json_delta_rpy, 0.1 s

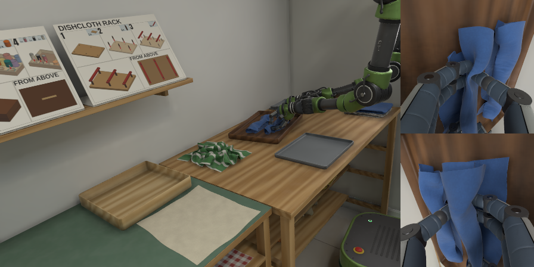R 629 -66 35, 63 0 -78, -78 0 -63, 15, tips 0 -22 145, 12 10 146, -12 10 146. L 616 58 33, 62 0 -78, 78 0 62, 0, tips 0 14 145, 12 -1 147, -12 -4 147. Base. Camera -90 1525 635, 60 -72 -35, -79 -60 -12

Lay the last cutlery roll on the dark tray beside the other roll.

{"right": {"position": {"x": -0.5, "y": 0.0, "z": 1.0}, "rotation": {"roll": 0.3, "pitch": 1.2, "yaw": 0.0}, "grip": 0.34, "thumb": {"thumb_x": 0.0, "thumb_y": -13.0, "thumb_z": 2.0}, "index": {"index_x": 0.0, "index_y": 15.1, "index_z": 1.1}, "middle": {"middle_x": 0.0, "middle_y": 15.2, "middle_z": 1.1}}, "left": {"position": {"x": -0.4, "y": -0.1, "z": 0.8}, "rotation": {"roll": -0.2, "pitch": 1.1, "yaw": 0.0}, "grip": 0.24, "thumb": {"thumb_x": 0.0, "thumb_y": 17.0, "thumb_z": 2.0}, "index": {"index_x": 0.0, "index_y": -20.1, "index_z": 1.0}, "middle": {"middle_x": 0.0, "middle_y": -18.0, "middle_z": 0.9}}}
